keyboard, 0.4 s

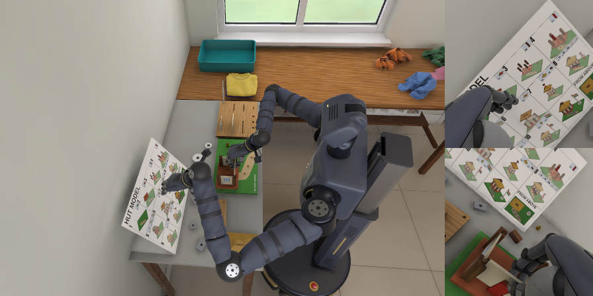R 20 1077 786, -5 100 2, -100 -6 4, 0, tips 15 40 124, 24 55 125, 6 54 126, -10 43 56, -22 42 51. L -194 944 571, 0 100 0, 94 0 -33, 96, tips 15 12 123, 21 -106 124, 4 -106 125, -13 -107 122, -28 -104 102. Base. Camera 1187, -3 77 64, 100 4 0

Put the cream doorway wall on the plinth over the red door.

R> f16
